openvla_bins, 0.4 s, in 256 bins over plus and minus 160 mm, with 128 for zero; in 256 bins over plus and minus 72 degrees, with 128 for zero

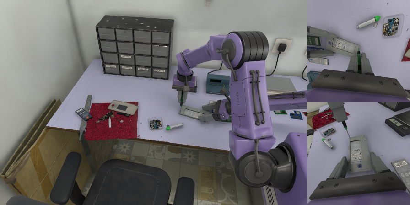R 240 52 1042, -77 20 60, 37 -62 69, 68. L 132 -14 1003, 0 74 67, -98 -14 16, 13. Camera 756, 0 -74 -67

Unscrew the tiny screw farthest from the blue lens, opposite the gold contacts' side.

128 128 128 128 128 128 161 128 128 128 128 60 68 0
